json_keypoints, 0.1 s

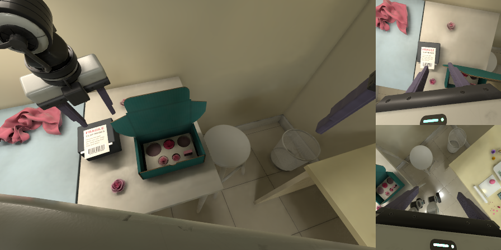R 312 -276 319, 13 -6 -99, -42 -91 0, 128. L 384 286 216, 16 14 -98, 67 -74 1, 65. Base. Head 7 55. Camera 141 10 565, 57 7 -82, 13 -99 0
{"right": {"points": [297.0, -269.0, 437.6, 343.4, -208.6, 319.0, 280.6, -342.7, 318.5]}, "left": {"points": [364.1, 268.7, 332.9, 412.1, 254.0, 216.0, 355.4, 317.1, 215.5]}, "base": [0.0, 0.0, 0.000], "head": [0.127, 0.961]}

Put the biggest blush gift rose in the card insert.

{"right": {"points": [297.5, -269.2, 437.3, 343.8, -208.9, 318.6, 281.1, -343.0, 318.3]}, "left": {"points": [417.6, 288.4, 320.4, 467.0, 277.9, 203.6, 407.6, 338.6, 203.8]}}
